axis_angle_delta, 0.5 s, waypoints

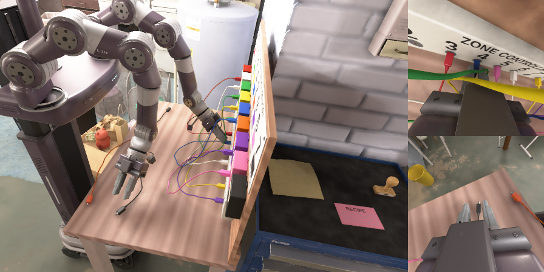R 304 -272 86, -19 -68 -71, -97 26 0, 30. L 610 103 89, 71 -19 -68, 0 -96 27, 13. Base. Camera 607 -734 769, -8 77 -63, 98 17 8

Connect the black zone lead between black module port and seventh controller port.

right position: 0.0 0.0 0.0
left position: -0.1 0.1 0.0; rotation: -0.59 0.54 -0.60 0.1; gripper: 2.4
base: 0.0 0.0 0.0
